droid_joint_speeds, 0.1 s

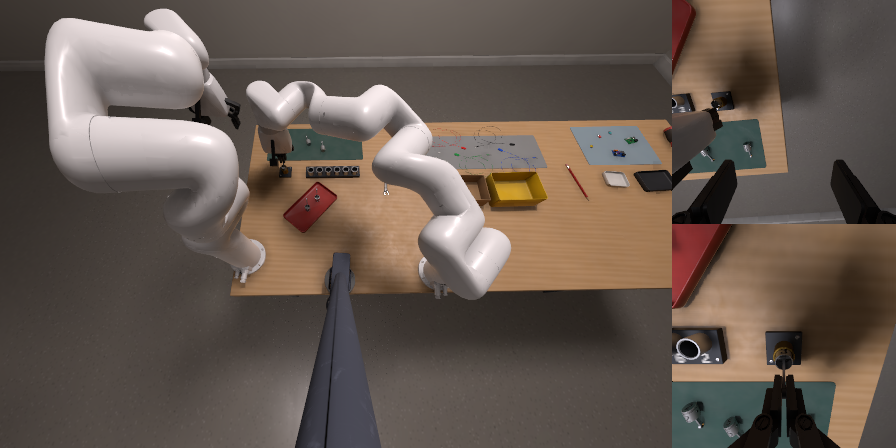R joints 52 59 10 52 -9 70 -125, 442 257 81, 0 0 -100, -10 100 0, 4. L joints -73 -26 53 131 22 67 148, 443 419 230, 0 0 -100, 0 100 0, 89. Camera -103 5 783, 37 3 -93, 8 -100 0

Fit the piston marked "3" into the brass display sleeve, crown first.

[0.00, 0.02, 0.00, 0.04, -0.01, -0.06, 0.01, 1.00, 0.00, 0.00, 0.00, 0.00, 0.00, 0.00, 0.00, 0.00]
